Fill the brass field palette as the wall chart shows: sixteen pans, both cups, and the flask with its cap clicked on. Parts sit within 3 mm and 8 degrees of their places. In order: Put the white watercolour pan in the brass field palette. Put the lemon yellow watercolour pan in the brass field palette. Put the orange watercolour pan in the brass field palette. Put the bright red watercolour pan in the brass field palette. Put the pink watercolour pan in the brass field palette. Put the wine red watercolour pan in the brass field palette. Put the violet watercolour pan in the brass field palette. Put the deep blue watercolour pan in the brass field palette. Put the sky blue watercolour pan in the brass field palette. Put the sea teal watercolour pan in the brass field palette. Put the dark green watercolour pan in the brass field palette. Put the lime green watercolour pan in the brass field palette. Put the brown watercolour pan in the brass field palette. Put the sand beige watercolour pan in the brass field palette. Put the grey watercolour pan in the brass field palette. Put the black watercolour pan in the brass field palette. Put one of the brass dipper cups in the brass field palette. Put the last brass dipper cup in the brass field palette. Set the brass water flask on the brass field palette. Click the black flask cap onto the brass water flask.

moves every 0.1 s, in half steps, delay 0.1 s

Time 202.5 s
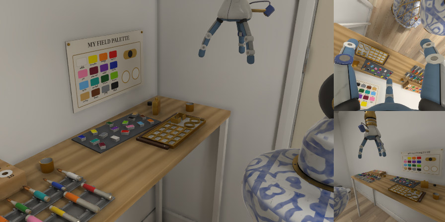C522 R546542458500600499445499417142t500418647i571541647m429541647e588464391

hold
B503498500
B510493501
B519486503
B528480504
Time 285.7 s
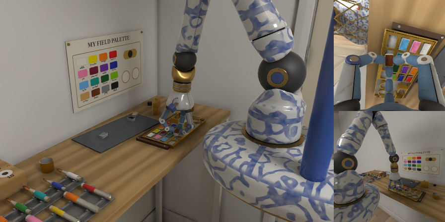C522 R510613478493600494438501578018t500482633i515509633m486507632e534477455

R502500498492516501500
hold
R500500500i498496498
R500500500500500500500t500503498
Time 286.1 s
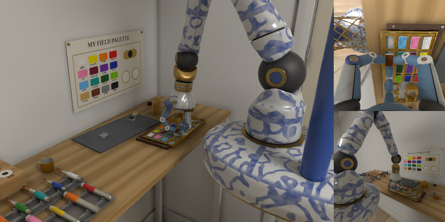C522 R511614478491599488451506587018t500482633i515509633m486507632e534477457

R500502500
R500512502502498502500
R500522502505498505500t500502499i499497499
R500520502t500501499i499499499
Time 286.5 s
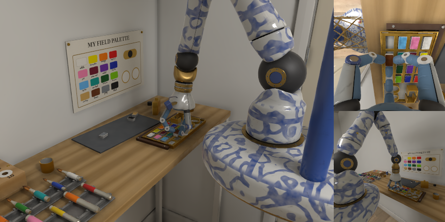C522 R511615478491599489450505586018t500482633i515509633m486507632e534478459

R500512500t500499500i501500500m499500500
Rt500498500i501501500m499501500
Rt500497500i502501500m498501500
Rt500497500i503502500m496503500
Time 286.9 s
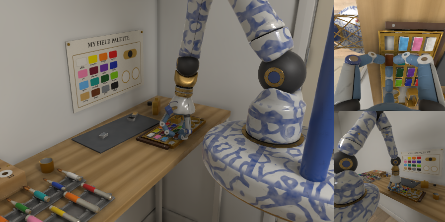C522 R511618478490599491450503586019t500481633i516509633m486507632e534479462

R500498500m496503500
R500490500
R497482504500498500500t500501500
R485478520500496498500m499500501
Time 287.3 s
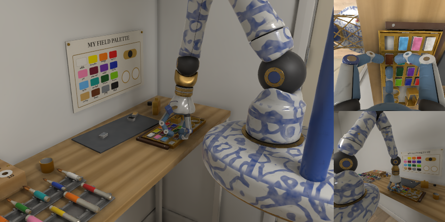C522 R511617478489599491450503587026t500478633i518511633m482510632e534479461

R465478541503494496500e477504478
R443482566505490497500e461518488
R428486582505488495500
R421490591505486495500
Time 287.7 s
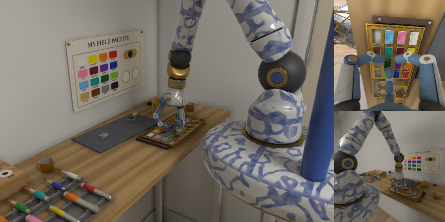C522 R504613487492599492446502584027t500479633i519511633m481510633e530480457

R420494595507484495500
R420496595507486497500
R420498593507486497500
R423502591509486497500
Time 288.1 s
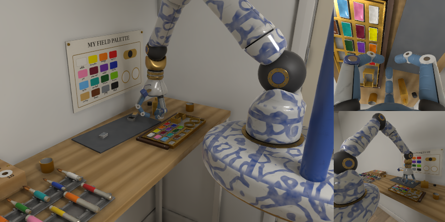C522 R486611507497600494437502578027t500479633i519511633m481510633e519491462

R426506585509486497500
R440508569506490499500
R458510550504492501500
R477508527
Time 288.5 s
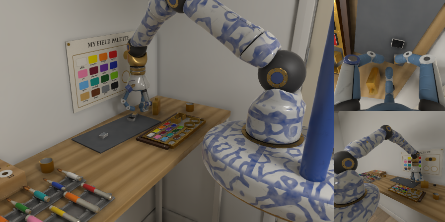C522 R471612525501600498430502571027t500479633i519511633m481510633e511505470

R492504509
hold
R500500500502500500500
hold
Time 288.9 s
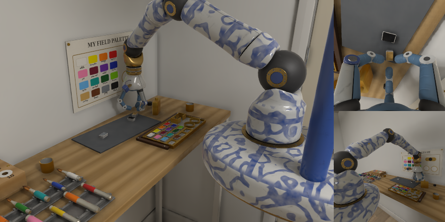C522 R468613528500600499428501570027t500479633i519511633m481510633e510509472

R500502498
R500512500
R500522502
R500522502
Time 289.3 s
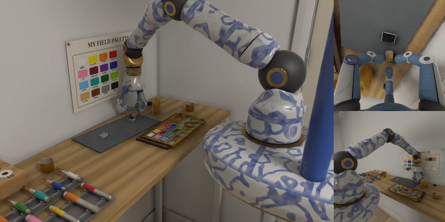C522 R468614528500600500428500570027t500479633i519511633m481510633e509510472

R500516500
R500510500
R500506500
hold
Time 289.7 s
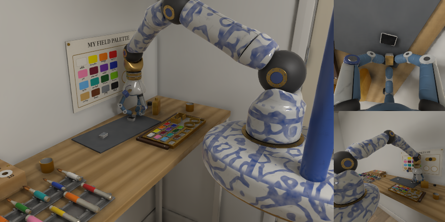C522 R468618529500600500428500570027t500479633i519511633m481510633e509512473

hold
Rt500505500i495497500m505498500
hold
Rm505498500
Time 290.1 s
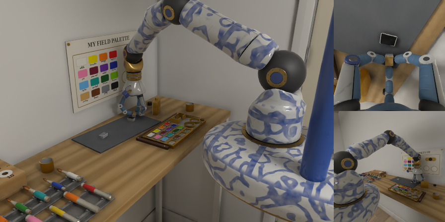C522 R468618529500600500428500570022t500481633i517510633m483510633e508512473

Rt500499500i500499500m505497500
Rt500500499i498498499m501499499
Rt500502498i496497497m503498497
R500492500
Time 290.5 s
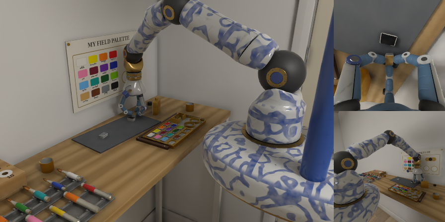C522 R468618529500600500428500570018t500482633i516509634m487508633e508512473

R500480500m502499499
R508474489500502500500
R519476471500504500500
R535480449500508500500
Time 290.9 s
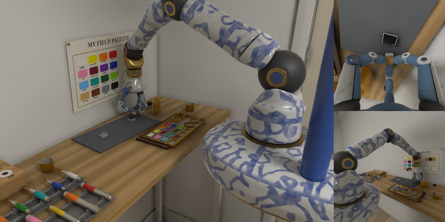C522 R469614527500600500429500570017t500482633i515510633m487507632e509509472

R548484427500512500500e514438448
R556488414500512498500
R559492410498512498500
R561496411498514500500
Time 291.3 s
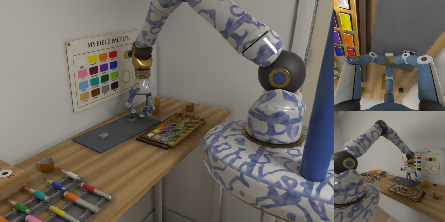C522 R480611511500600501435500576017t500482633i515510633m487507632e513496462

R561496411498514500500
R559498410498514498500
R559500410498514498500t500503498i497496498m501500500
R559500412498512498500
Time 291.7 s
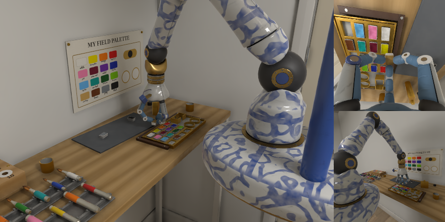C522 R493611491500600500443500582017t500482633i515510633m487507632e520485451

R556502414498512498500
R549506425498512498500
R537510443500508500500
R524508463500504500500
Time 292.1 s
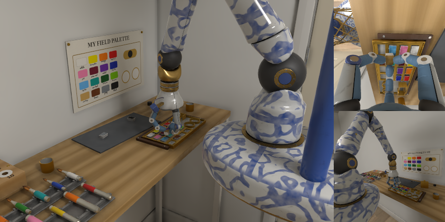C522 R504612474500600500450500587017t500482633i515510633m488508632e527478443

R510504485
hold
hold
hold
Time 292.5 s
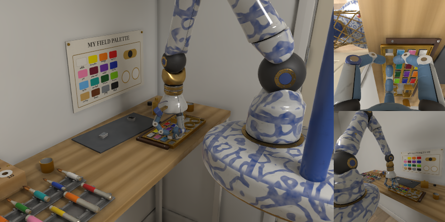C522 R506613471500600500451500587017t500482633i515510633m488508632e528477442

R500514500498502500500
R500528500498504500500t500502499i498496498m500499500
R500524500t500501500i499499500m500499500
R500512500t500499500i501500500m499500500
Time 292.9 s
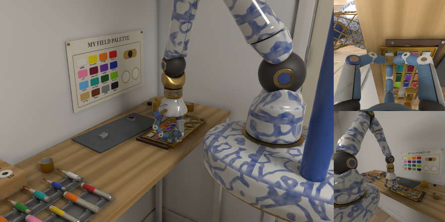C522 R506616471501600499453501588017t500482633i515509633m488507632e526479444

Rt500498500i501501500m499501500
Rt500497500i502501500m498502500
Rt500498500i502501500m496503500
hold
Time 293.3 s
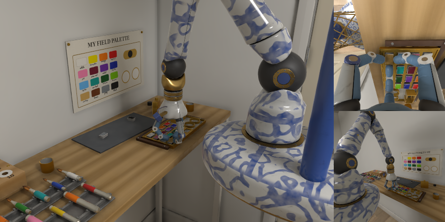C522 R506617471501600499453501588021t500480633i516510633m486508632e525480446

R500490500t500499500i502501499m496502500
R496482499
R477478502500498500500
R452480509500496500500i501500500
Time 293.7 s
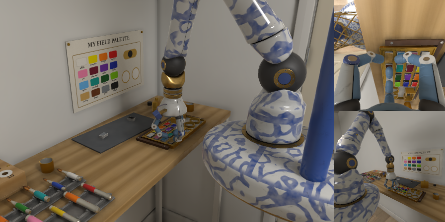C522 R505615471501600499453501588026t500479633i518511633m482510632e526479444

R423484514500496500500
R400488514500494500500
R390492517500492500500e450536484
R388494516500492500500
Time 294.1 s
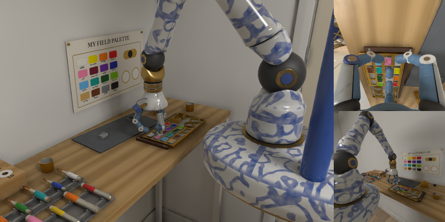C522 R488611474501600499449501586027t500478633i518511633m482511632e521482441

R388496516500492502500
R390500517500492502500
R390502519500492502500
R396504516502494502500
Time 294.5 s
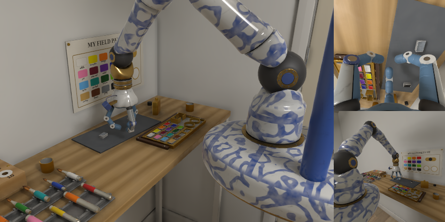C522 R463611478502600499444502583027t500478633i518511633m482511632e509492440

R417508513502494502500
R440512509
R468508507500498502500
hold
